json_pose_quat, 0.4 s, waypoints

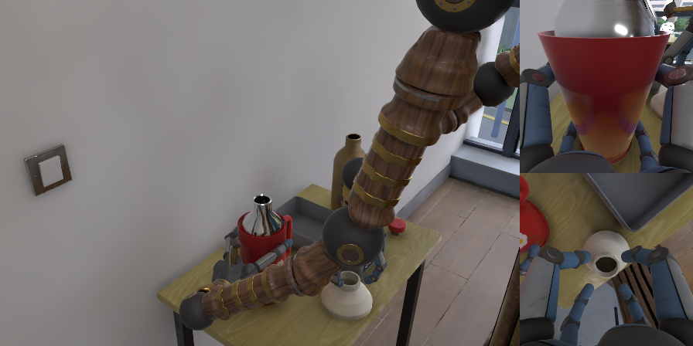R 388 125 112, 0 0 -100, -90 -43 0, 82, tips 0 -51 179, 51 0 179, 0 51 179, -50 0 179. L 535 301 111, 51 -84 -18, -54 -48 69, 165, tips 0 93 180, 90 -5 180, 6 -91 180, -88 6 180. Base. Camera -392 788 981, 77 -40 -50, -47 -88 -1
{"right": {"position": [0.388, 0.125, 0.112], "rotation": [0.000, -0.844, 0.536, -0.002], "gripper": 0.082, "thumb": [0.000, -0.051, 0.179], "index": [0.051, 0.000, 0.179], "middle": [0.000, 0.051, 0.179], "ring": [-0.050, 0.000, 0.179]}, "left": {"position": [0.535, 0.301, 0.111], "rotation": [0.502, 0.764, -0.093, 0.396], "gripper": 0.165, "thumb": [0.000, 0.093, 0.180], "index": [0.090, -0.005, 0.180], "middle": [0.006, -0.091, 0.180], "ring": [-0.088, 0.006, 0.180]}, "base": [0.000, 0.000, 0.000]}

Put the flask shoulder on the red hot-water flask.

{"right": {"position": [0.388, 0.125, 0.091], "index": [0.051, 0.000, 0.180], "ring": [-0.051, 0.000, 0.179]}, "left": {"rotation": [0.505, 0.761, -0.091, 0.398], "gripper": 0.150, "thumb": [0.004, 0.060, 0.181], "index": [0.038, 0.027, 0.172], "middle": [-0.027, -0.039, 0.172], "ring": [-0.039, -0.027, 0.172]}}
